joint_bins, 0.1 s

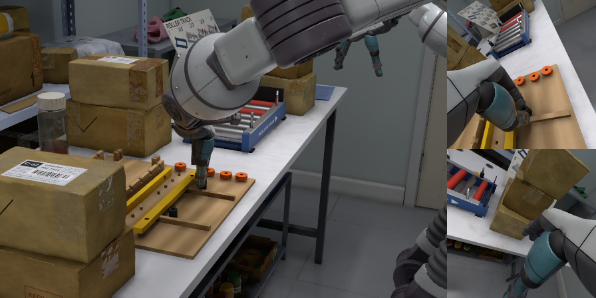R joints -19 22 52 138 44 -81 5, 304 -562 167, 0 0 -100, 94 -34 0, 119, tips 21 -14 152, 30 130 154, 6 130 155. L joints 94 60 -110 106 105 -29 -48, 576 205 49, 1 -4 -100, -24 97 -4, 2, tips 21 -41 153, 24 -73 155, 9 -54 89. Torso joints 514. Base. Camera 146 1513 617, 26 -90 -34, -96 -29 3

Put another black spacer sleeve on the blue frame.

128 128 128 128 128 128 128 255 128 128 128 128 128 128 128 128 128 130 130 129 130 128 125 130 0 128 128 128 128 128 128 128 128 128 128 128 128 128
